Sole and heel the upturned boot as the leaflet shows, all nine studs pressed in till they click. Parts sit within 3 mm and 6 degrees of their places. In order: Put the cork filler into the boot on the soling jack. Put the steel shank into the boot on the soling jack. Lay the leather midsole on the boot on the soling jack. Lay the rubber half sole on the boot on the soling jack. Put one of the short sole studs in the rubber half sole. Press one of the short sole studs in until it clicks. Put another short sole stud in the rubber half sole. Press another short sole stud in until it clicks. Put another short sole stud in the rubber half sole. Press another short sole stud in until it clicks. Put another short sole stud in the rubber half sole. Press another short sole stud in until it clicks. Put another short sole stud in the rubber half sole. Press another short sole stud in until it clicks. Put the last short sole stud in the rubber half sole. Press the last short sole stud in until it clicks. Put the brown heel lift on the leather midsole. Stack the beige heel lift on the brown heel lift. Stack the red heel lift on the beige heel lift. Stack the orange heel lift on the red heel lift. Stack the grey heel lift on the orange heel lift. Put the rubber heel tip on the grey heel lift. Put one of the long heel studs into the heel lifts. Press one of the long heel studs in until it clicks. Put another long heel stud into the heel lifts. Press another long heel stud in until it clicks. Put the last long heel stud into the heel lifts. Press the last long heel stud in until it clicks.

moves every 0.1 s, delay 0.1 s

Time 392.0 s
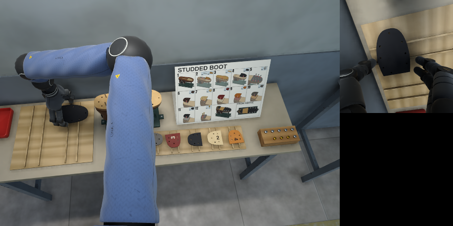C563 R384764386500600500486500401099t500437677i515559678m485559678e478630356

R500500499t500502500i500494500m500495500
Rt500503500i500499500m500499500
Rt500502500
R499498499t500506500i500497500m500497500
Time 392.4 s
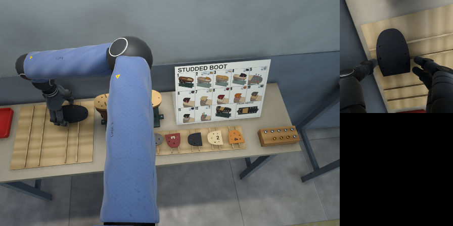C563 R384765386500600500486500401092t500440677i515555678m485555678e478631356

Rt500502500i500501500m500501500
R499500499t500503500i500498500m500498500
R499504500t500500499i500502500m500502500
R498508501
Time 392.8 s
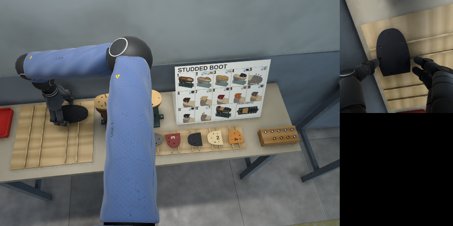C563 R384765386500600500486500401089t500443677i515554678m485554678e478631356

R498509501t500499500
R499506500
hold
hold
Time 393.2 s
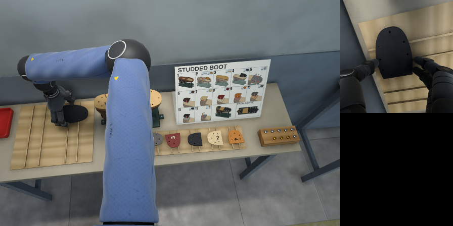C563 R383769387500600500486500401091t500442677i515555678m485556678e477633356

hold
Rt500505500i500495500m500495500
hold
hold
Rt500505500i500495500m500495500
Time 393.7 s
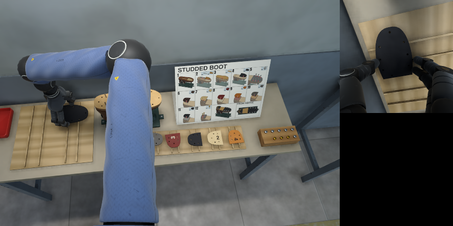C563 R384768387500600500486500401085t500445677i515552678m485553678e477633356

Ri500495500m500495500
Rt500505500i500495499
Rt500505499i500495496m500495498
Rt500500499i500495493m500495497
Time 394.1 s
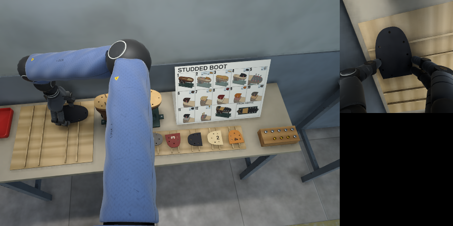C563 R384768387500600500487500401077t500449677i515547678m485549678e477633356

Ri500496493m500499500
Rt500503500i500499500m500498501
Rt500507500i500499503m500497501
Rt500510500i500497503m500494500
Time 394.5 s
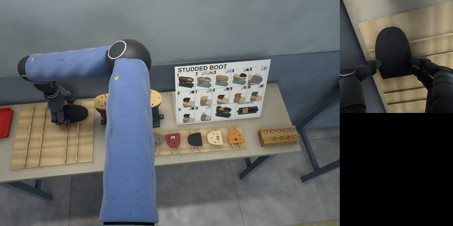C563 R384769387500600500486500401074t500449676i515542672m485548677e477633356

R499498499m500493500
R499495499t500509499i500496498m500491499
R499489499m500489499
R499483499e500490500
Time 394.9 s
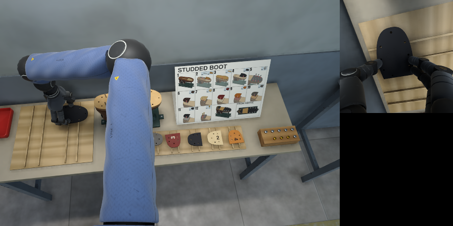C563 R383768387500600500486500401071t500452676i515539674m485550678e477633356

R499482499e500489500
R500486499t500504499i500499498m500497499e500492500
R500492499t500497495i500502495m500503495
R499496499t500499493i500501493m500502493
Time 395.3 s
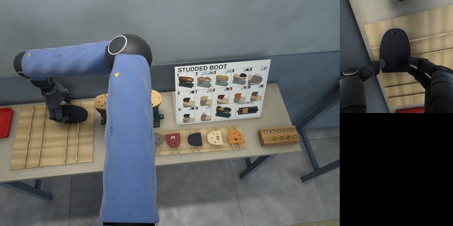C563 R384762387500600500487500401057t500459675i515537672m485539677e478628356

Rt500499493i500500493m500501493
Rt500502493i500497493m500498493
Rt500503494i500496494m500496492
Ri500496496m500496493
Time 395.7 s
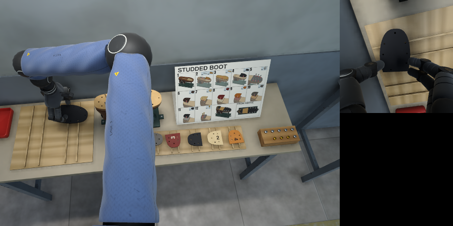C563 R384761387500600500486500401057t500459667i515536664m485540669e478628356

Rt500502496i500496498m500496494
Rt500502496i500496499m500496496
Rt500503496i500495500m500496498
Rt500503497i500495500m500496499
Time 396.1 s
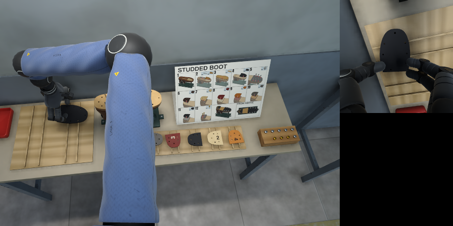C563 R384761387500600500486500401047t500463660i515531660m485533660e478628356

Rt500504499i500495500m500495500
Rt500504500i500495500m500495500
Ri500495500m500495500
Rt500506500i500495500m500495500
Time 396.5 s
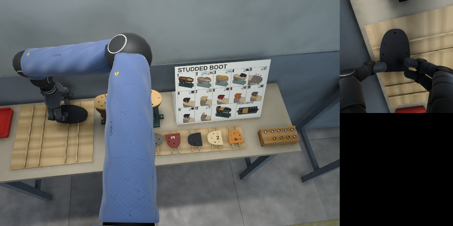C563 R383761387500600500486500401038t500467658i515526660m485529660e478628356

Ri500495500m500495500
Rt500505500i500495500m500495500
Rt500504500i500495500m500495500
Rt500504500i500495500m500495500
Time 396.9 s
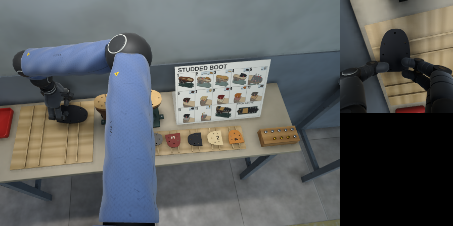C563 R383761387500600500486500401027t500472659i515520660m485523660e478628356

Rt500504500i500495500m500495500
Rt500504500i500495500m500495500
Rt500505500i500495500m500495500
Rt500505500i500495500m500495500
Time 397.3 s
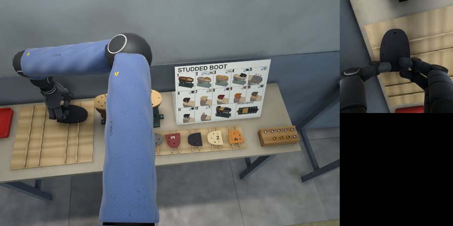C563 R383761387500600500486500401017t500477659i515514660m485518660e478628356

Rt500505500i500495500m500495500
Rt500500499i500506500m500504500
Rt500490500i500517500m500514500
Rt500482501i500521501m500520502
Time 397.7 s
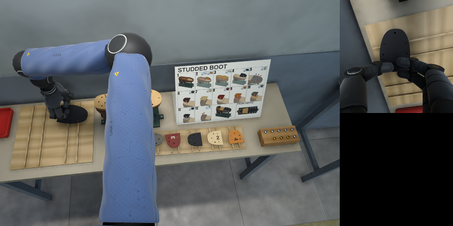C563 R383761387500600500486500401007t500482659i515510660m485513660e478628356

Rt500481508i500529514m500527514
Rt500475517i500524516m500523516
Rt500477516i500525515m500524514
Ri500515506m500515506
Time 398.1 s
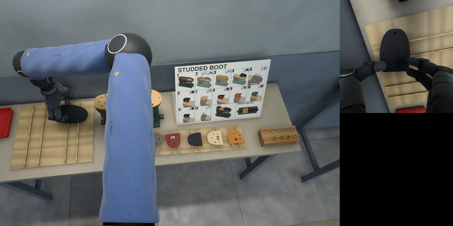C563 R383761387500600500486500401058t500460667i515541672m485541672e478628356

hold
Rt500498500
Rt500499499
hold
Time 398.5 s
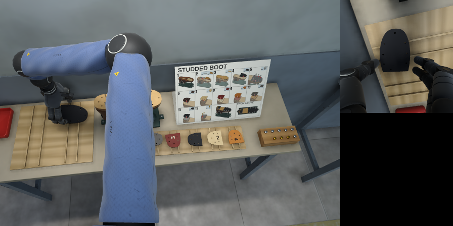C563 R383761387500600500486500401089t500444677i515555678m485555678e478628356

hold
R499502499500503500500
R499507499500506500500
R500512499500509500500
R500515499500510500500
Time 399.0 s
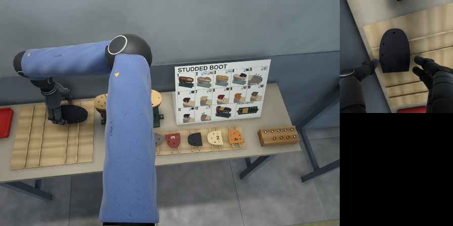C563 R383763387500600500482500402090t500443677i515555678m485556678e478629356

R499513499500508500500
R499509498
R499503499501501500500
hold
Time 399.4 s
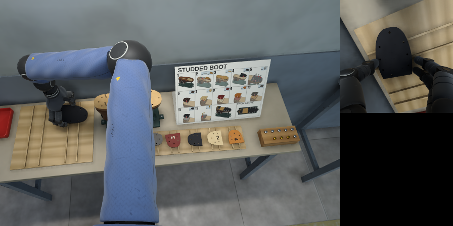C563 R383768387500600500472499404090t500443677i515555678m485556678e477635356

hold
Rt500499500
hold
Rt500505500i500494500m500495500
hold
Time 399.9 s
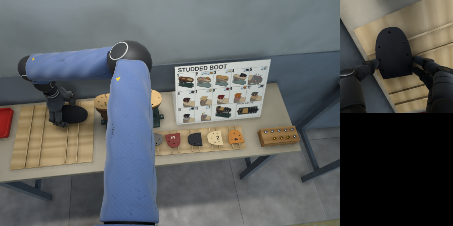C563 R383769387500600500472500404090t500443676i515555678m485556678e477635356

Rt500505500m500495500
Rt500505500i500495500m500495500
Rt500505500i500495498m500495500
Rt500505500i500495497m500495500
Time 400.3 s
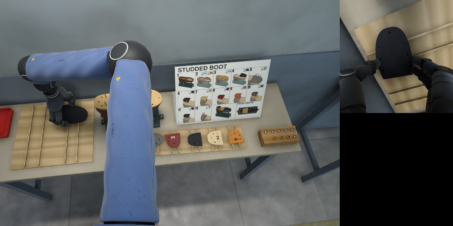C563 R383769387500600500472500404079t500448677i515549678m485551678e477635356

Rt500505497i500493492m500495498
Rt500499500i500495492m500495497
Rt500499500i500495492m500500501
Rt500500501i500496492
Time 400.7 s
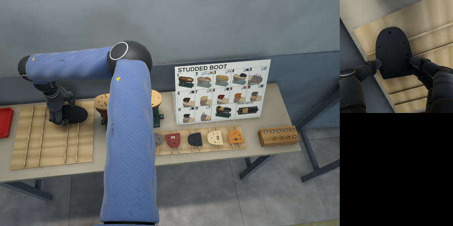C563 R383769387500600500472500404073t500449676i515540670m485548676e477635356

Ri500496493m500501502
Ri500496494
Ri500495496
Ri500495498
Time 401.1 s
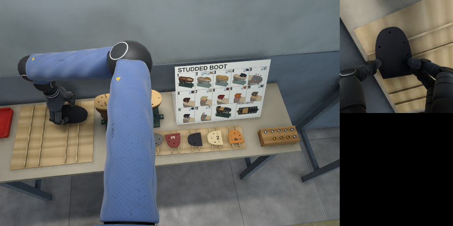C563 R383768387500600500472500404070t500449676i515535661m485548678e477635356

hold
Ri500495500
Ri500495500
Ri500495500
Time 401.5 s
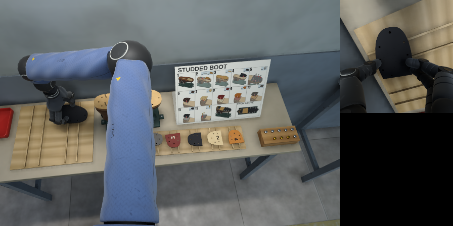C563 R383768387500600500472500404068t500449676i515530660m485548678e477635356

Rt500499500i500495500
Ri500495500
Ri500495500
Rt500498500i500495500
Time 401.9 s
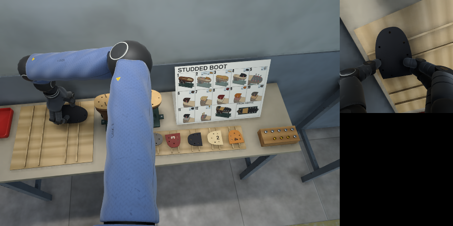C563 R383768387500600500472500404065t500448676i515524660m485548678e477635356

Rt500491500i500495500
Ri500495500
Rt500492500i500495500
Rt500495500i500495500
